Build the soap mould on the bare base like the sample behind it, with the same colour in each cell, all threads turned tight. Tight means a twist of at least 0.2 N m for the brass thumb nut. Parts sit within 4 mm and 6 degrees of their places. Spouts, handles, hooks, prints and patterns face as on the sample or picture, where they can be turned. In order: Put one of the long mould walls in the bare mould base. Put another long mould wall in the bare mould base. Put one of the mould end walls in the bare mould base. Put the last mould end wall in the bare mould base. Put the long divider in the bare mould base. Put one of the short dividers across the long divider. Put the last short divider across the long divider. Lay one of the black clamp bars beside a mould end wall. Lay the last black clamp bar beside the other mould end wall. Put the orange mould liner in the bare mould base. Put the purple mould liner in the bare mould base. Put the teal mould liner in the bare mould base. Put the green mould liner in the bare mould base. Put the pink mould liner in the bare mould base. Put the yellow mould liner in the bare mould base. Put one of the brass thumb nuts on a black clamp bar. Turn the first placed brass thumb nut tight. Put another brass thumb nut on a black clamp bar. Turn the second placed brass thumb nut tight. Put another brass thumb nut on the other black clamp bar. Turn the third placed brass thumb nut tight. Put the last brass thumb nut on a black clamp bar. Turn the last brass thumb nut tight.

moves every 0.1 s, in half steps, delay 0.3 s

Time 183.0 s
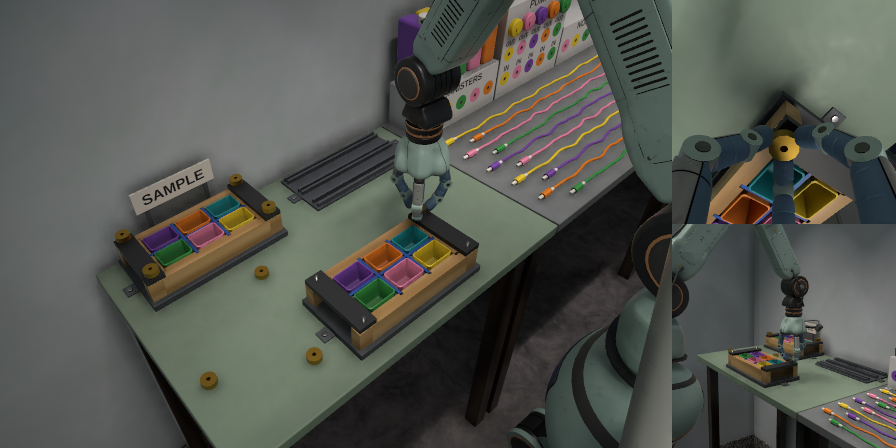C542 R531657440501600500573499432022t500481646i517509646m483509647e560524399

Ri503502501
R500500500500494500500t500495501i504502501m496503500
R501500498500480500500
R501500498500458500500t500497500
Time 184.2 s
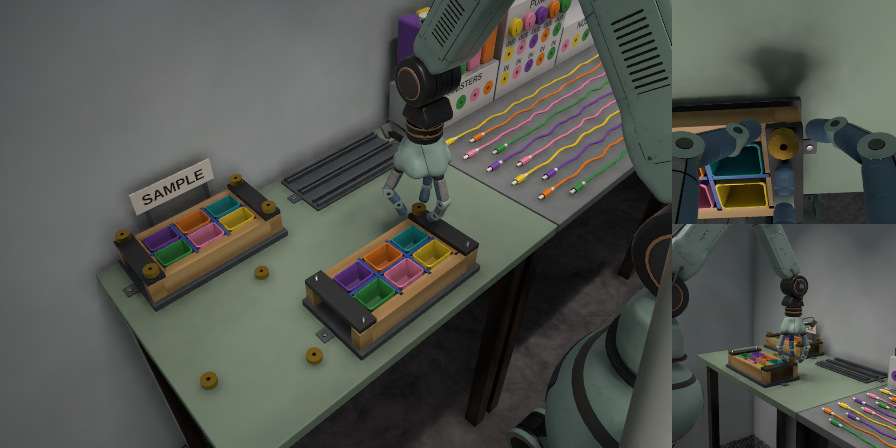C542 R531657440501600500597499523043t500470646i525515647m475515647e560524399

R500500500500398500500
R500500500500396500500
R500500500498398499500
R500500500498396499500
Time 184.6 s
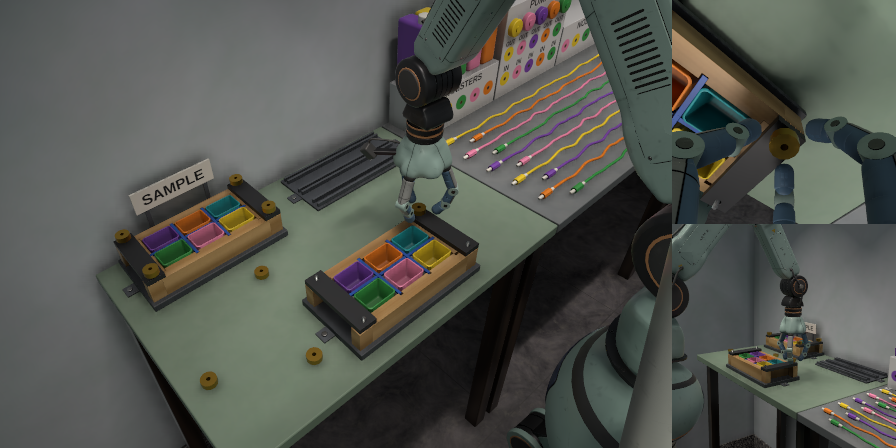C542 R531657440500600500552500585043t500470646i525515647m475515647e560524398

R499500502500396500500
R500500500500398500500
R500500500500400500500
R500500500500398500500t500505500i495497500m505497500
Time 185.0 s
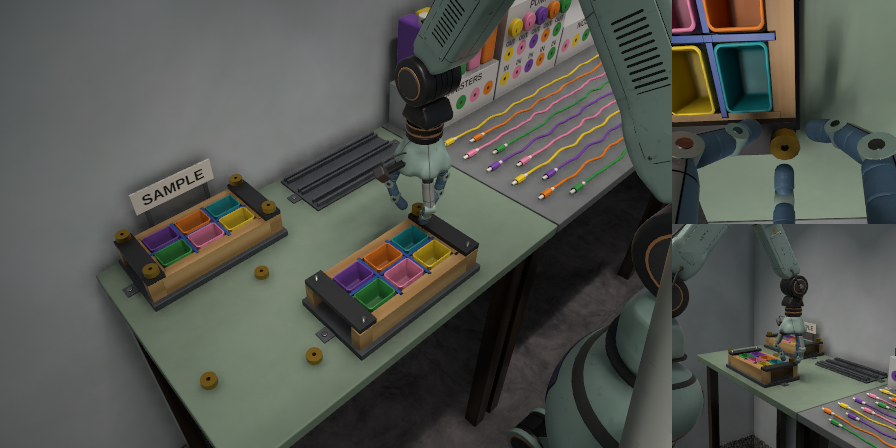C542 R531657440500600500476500597043t500470646i525515647m475515647e560524399

R500500500500398500500
R500500500500396500500i495497500m505497500
R500500500500398500500t500504500i495497500m505497500
R500500500500400497500t500504500i495497500m505497500
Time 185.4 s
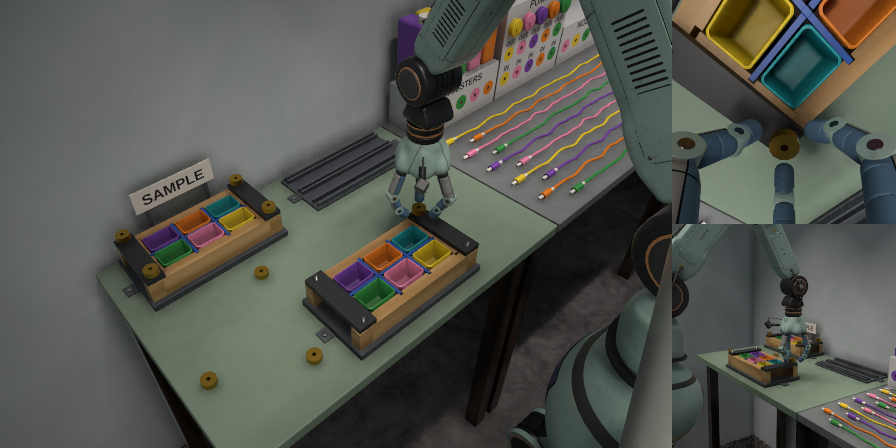C542 R531657440500600500415500553038t500473646i523513647m477514647e560524399

R500500500501412498500t500504501i495497500m505497500
R500500500500432500500t500504500i495497499m505497499
R500500500500466500500t500505500i499499499m501499499
R500500500500494500500t500506499
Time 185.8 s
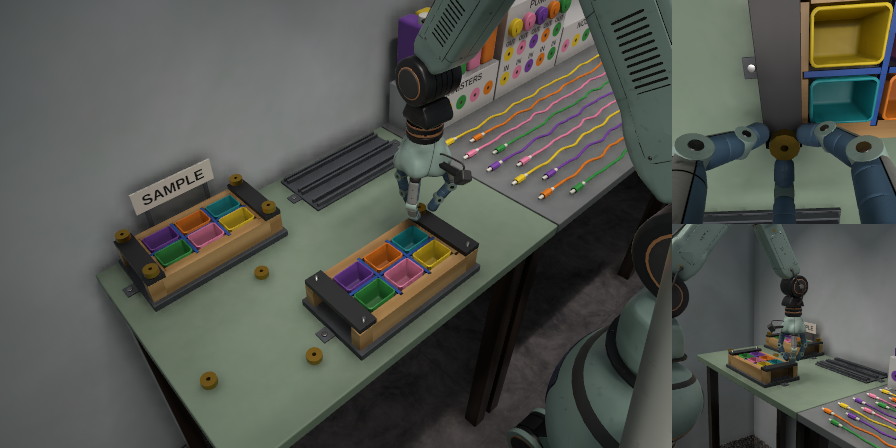C542 R531657440501600500402501479026t500478646i517510647m482510647e560524399

R500500500500510500500t500504498i493495497m507497497
R500500500500524500500t500515492i478487487m522488488
R500500500500542500500t500525484i467480474m534481475
R500500500500564500500t500529481i463479468m537479469
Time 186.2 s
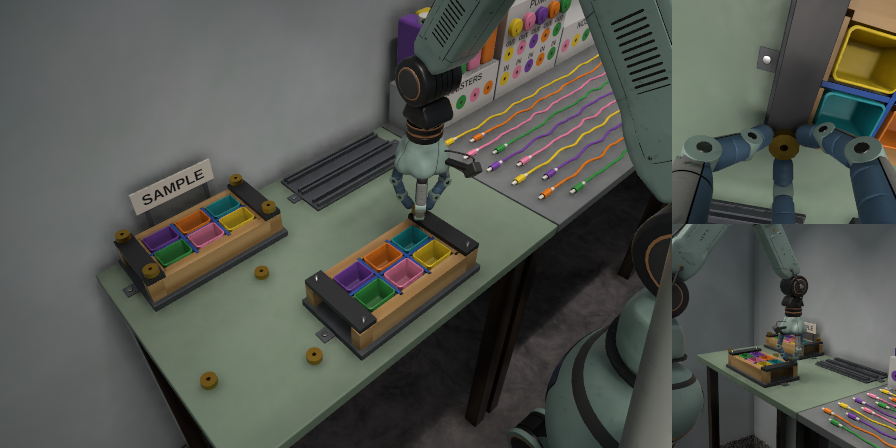C542 R531657440500600500409500459022t500482647i517510647m483509647e560524399

R500500500500584500500
R500498500500596500500i463480469m535479470
R500498500500598500500t500528482
R500498500500600500500
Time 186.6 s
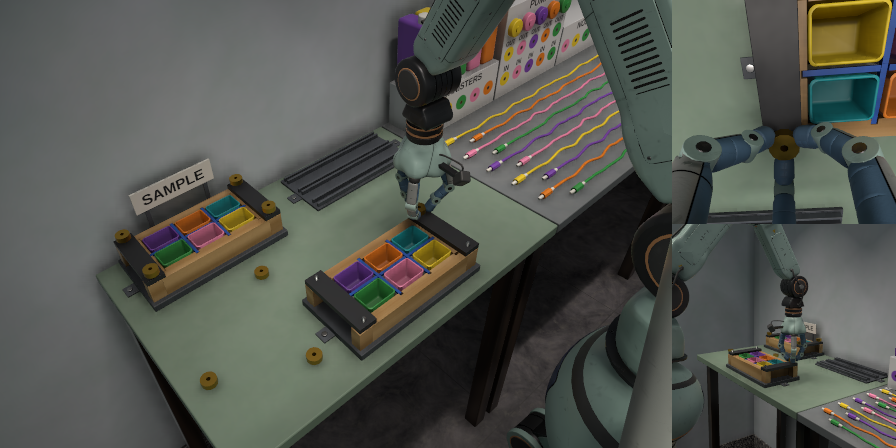C542 R531657440500600500400500498018t500483646i515508646m485509646e560524399

R500498500500600500500
R500498500502602501500
R500498500502602501500
R500498500500602500500
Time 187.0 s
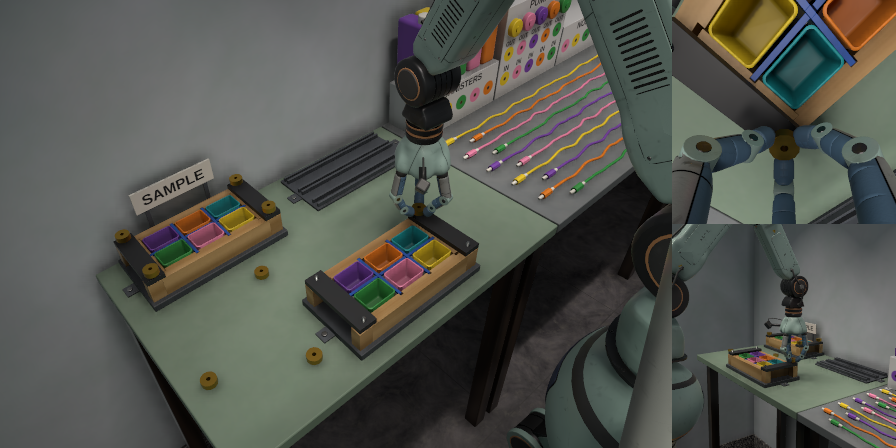C542 R531657440501600500425501566018t500483646i515509646m485508646e560524399

R500498500500602500500
R500498500500602500500
R500498500500600500500
R500498500500600500500
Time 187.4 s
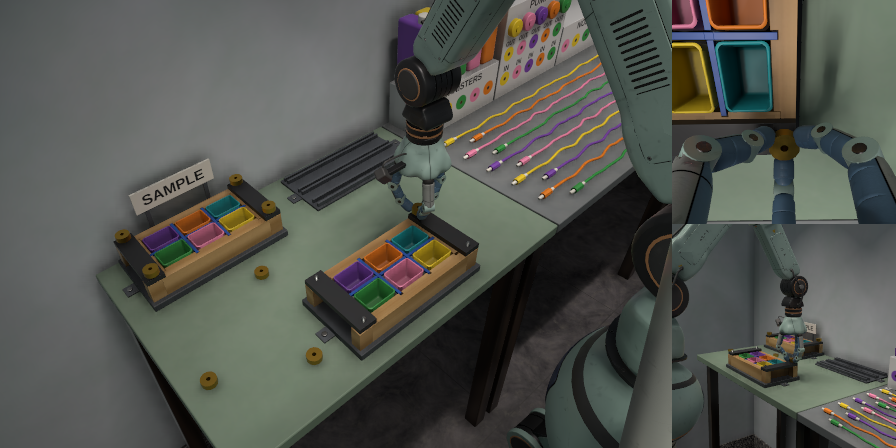C542 R531657440501600500493500600018t500483646i515509646m485508646e560524399

R500498500502590501500
R502498501502580501500
R502498501500568500500i462481469
R500498500500556500500
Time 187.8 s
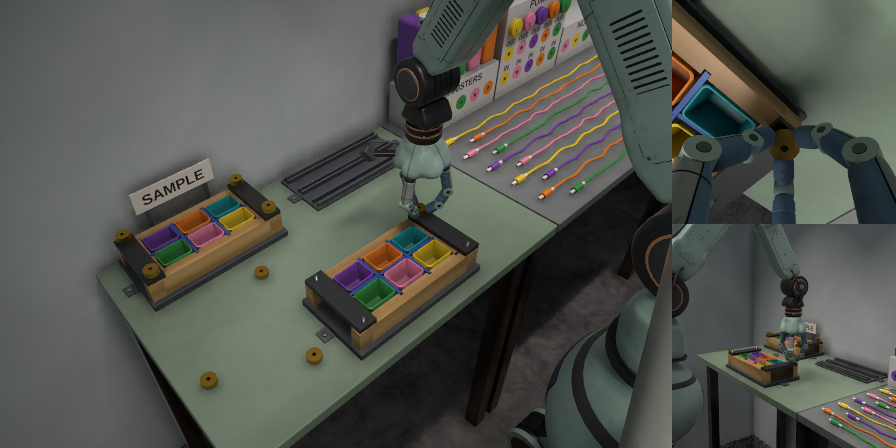C542 R531657440501600500563500578018t500483646i515509646m485508646e560524399

R500498500500546500500
R502498501500538500500
R502498501500532500500
R500498500500528500500
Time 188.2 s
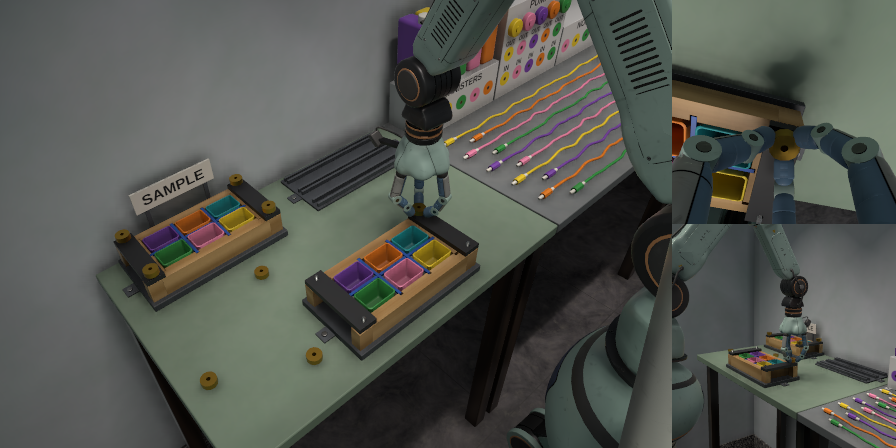C542 R531657440501600500592499539018t500483646i515509646m485509646e560524399

R500498500500526500500
R502498501500528500500
R502498501500528500500
R500498500502528501500
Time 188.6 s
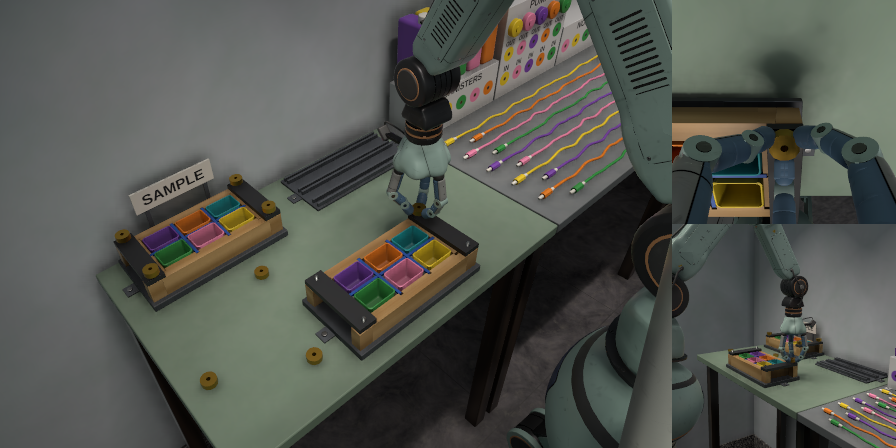C542 R531658440501600500599499516018t500483646i515509646m485509646e560524399

R500498500502528501500
R502498501500526500500
R502498501500528500500i461483469m534477470
R502498501500528500500
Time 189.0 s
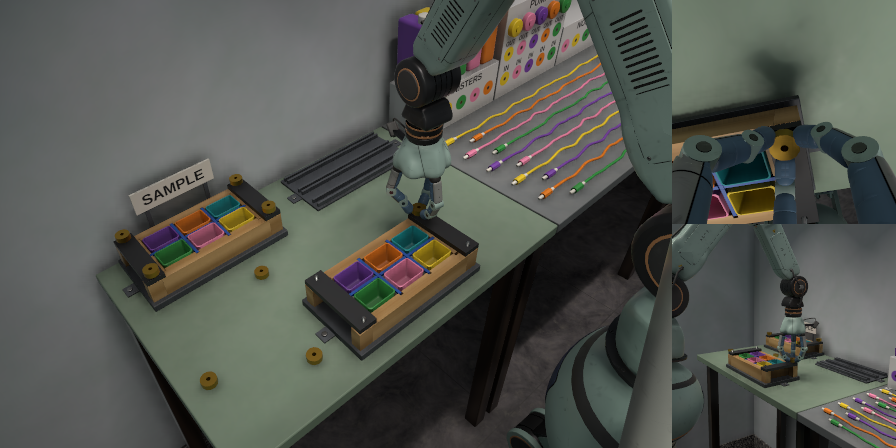C542 R531658440500600500600500495018t500483646i515508646m486510646e560524399

R502498501500528500500
R502498501500528500500
R502498501500528500500
R502498501500528500500
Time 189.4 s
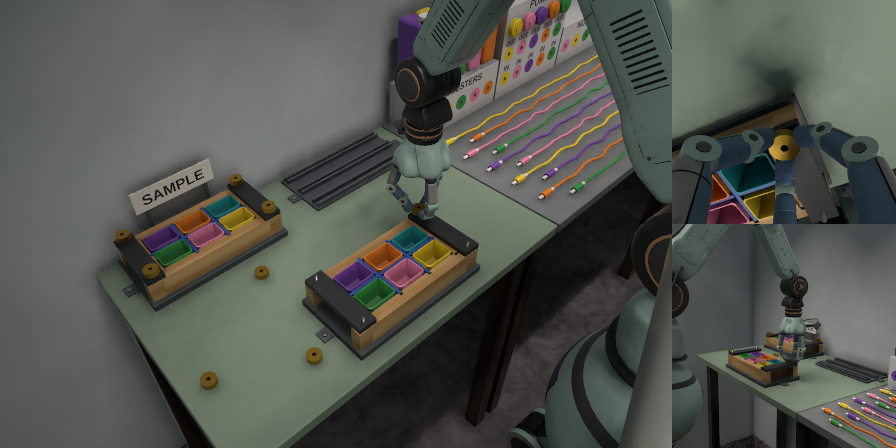C542 R531658440500600500597500475018t500483646i515508646m486509646e560524399

R502498501500528500500i460484468m534476470
R502498501500530500500
R503498500500528500500
R503498500500526500500t501528482i460485469
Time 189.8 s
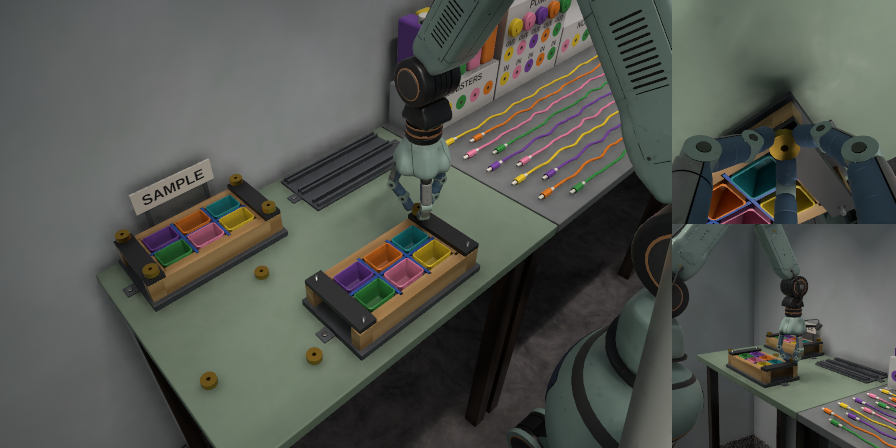C542 R531658440501600500590499456018t500483646i516508646m486510646e560524399

R502498501500524500500
R503498500500518500500t501528482i459486469m532474470
R503498500500510500500
hold
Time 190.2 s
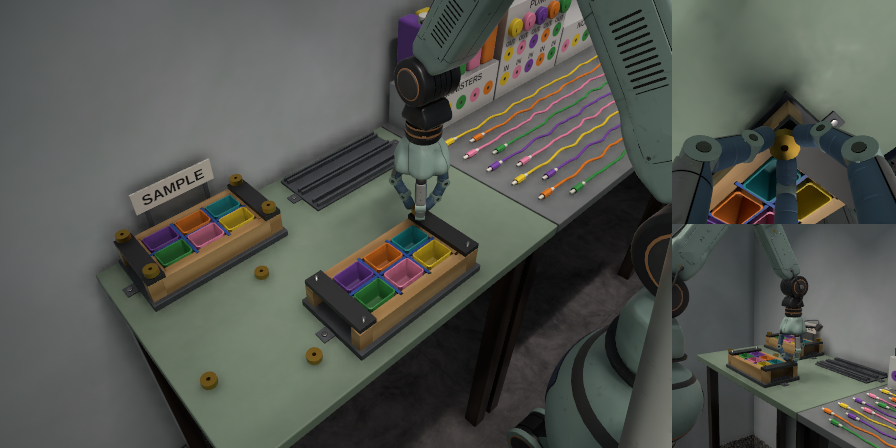C542 R531658440501600500579499439018t500483646i516508646m487511646e560524399

Rt501528482i458487468
hold
Rt501518491i473488484m522484485
Rt500503499i495498498m504496498
Rt500498500i501501500m499501500
R502498501500500500500t500497500i502503500m497502500
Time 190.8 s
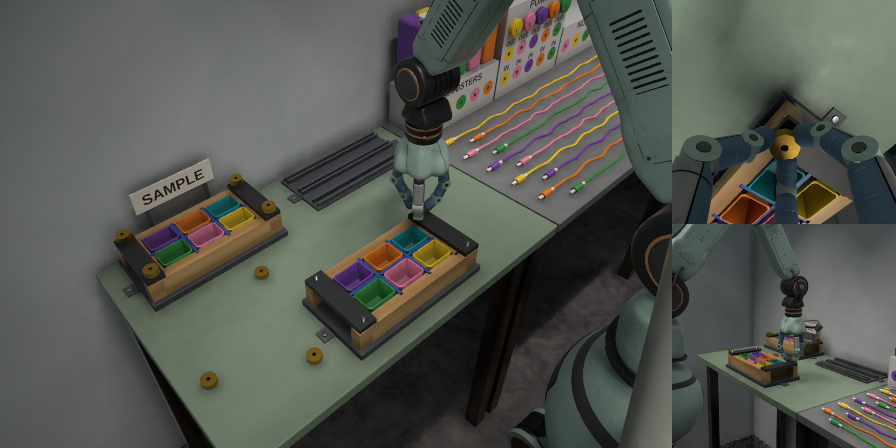C542 R531658440501600500576499435018t500483646i516508646m487511646e560524399

Rt500494499i506505499m493503499
Rt500493500i506505500m492502500
Rt500495500i504504500m494501500
R501496498i501502500
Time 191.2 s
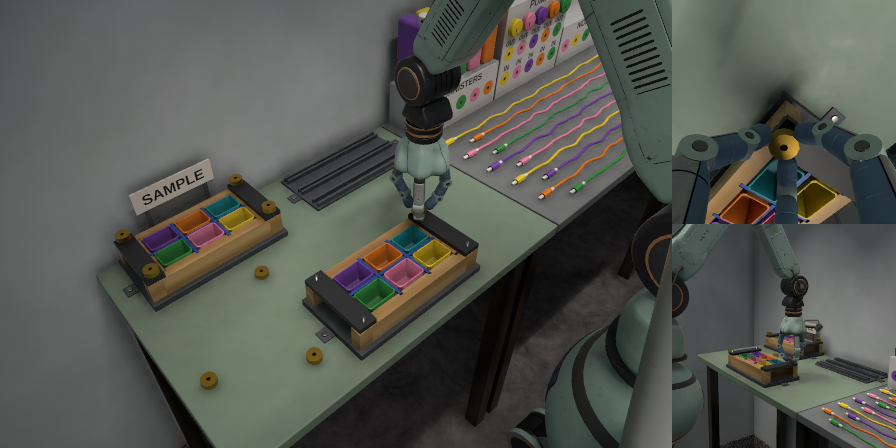C542 R531657440501600500575499434025t500479646i519509647m484513647e560524399

R501486498m499499500
R498470499500496500500
R491454498500490500500
R478452495500476500500i498499499m502499499
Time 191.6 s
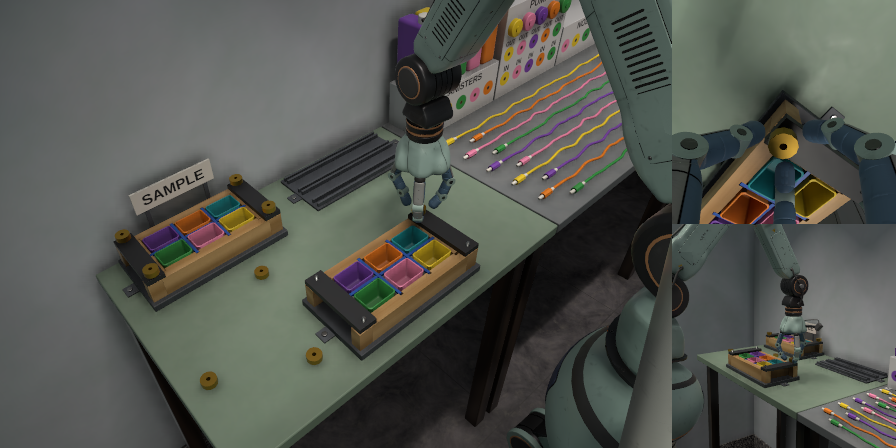C542 R531656440501600500575499434037t500474646i523513647m477514646e560524398

R461470488500454500500t500507498i490494496m510495496
R442492483500434500500t500501500i497499499m502499499
R433506481500422500500t500509497i489494496m511494496
R430512481500416500500t500500501i501500501m499500501
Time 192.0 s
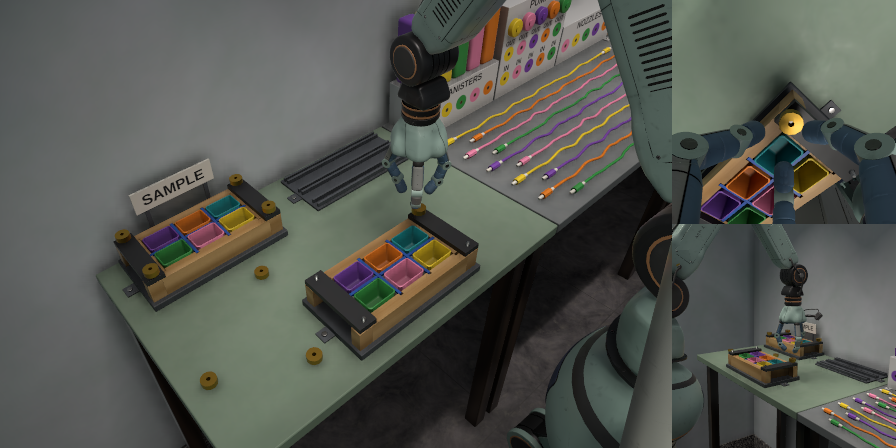C542 R528647439500600500584500446035t500474646i522512646m478513646e562520394

R429514480500414500500t500497502i505503503m496502503
R427514478499412502500t500495502i507504503
R427516478499414502500
R427516478500414500500
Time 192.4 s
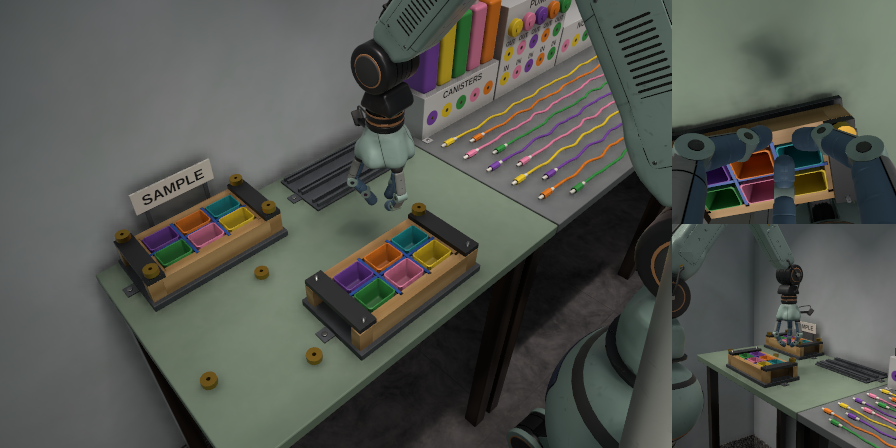C542 R513649435501600501600499503021t500479645i515509644m485509644e557522393

R427514478500412500500
R429514480499414502500
R429514480499416502500
R429514480500414500500
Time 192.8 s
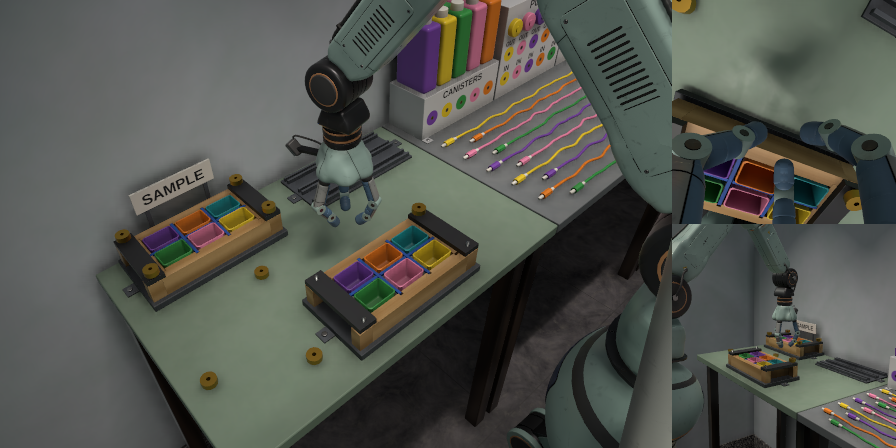C542 R497652430501600501576499565032t500475646i521512646m480512647e547528393

R427514478500412500500
R429514480499414502500
R430516478499414502500
R431516479500418500500
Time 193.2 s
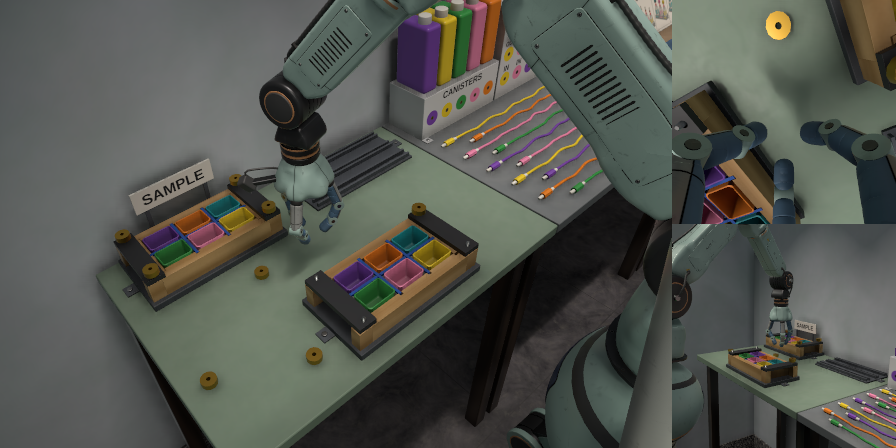C542 R481655425501600500521499598032t500475646i521512647m479512647e538534393

R437518482500426500500
R452520486499442502500
R472524493500466503500
R490520497502486501500
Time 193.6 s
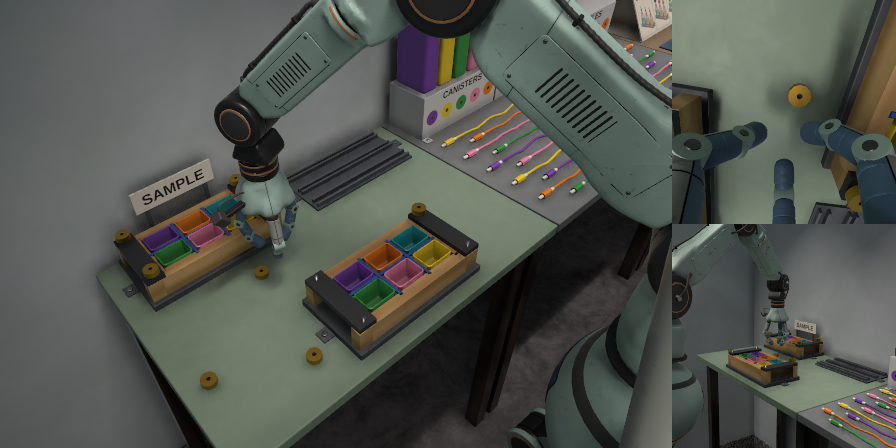C542 R466658421501600500459500591032t500475646i521512647m479512647e529543392

R498510499
hold
hold
R499512502499502502500
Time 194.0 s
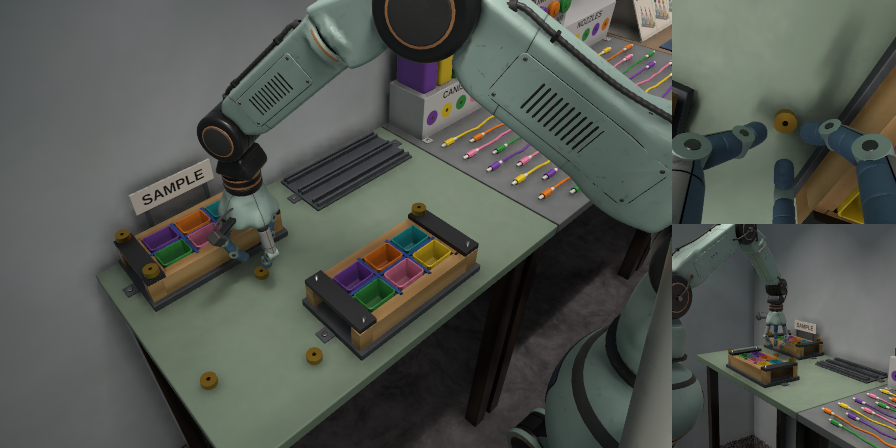C542 R460663419501600501439500580032t500475646i521512647m479512647e524549391

R499526502499504502500
R499538502500504500500
R500542500
R500538500500502500500
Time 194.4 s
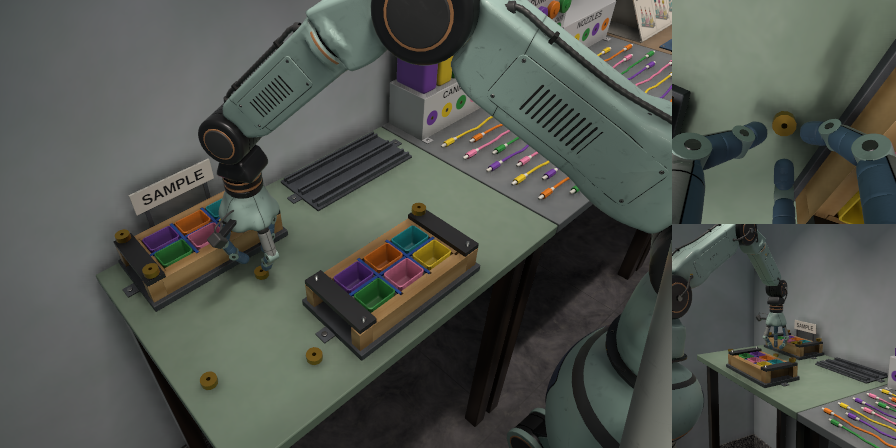C542 R460665419500600500440500580032t500475646i521512647m479512647e524549392

R500528500t500504500i496498500m505497500
R500514500
R500506500t500504500i496498500m505497500
Rt500504500i496498500m505497500
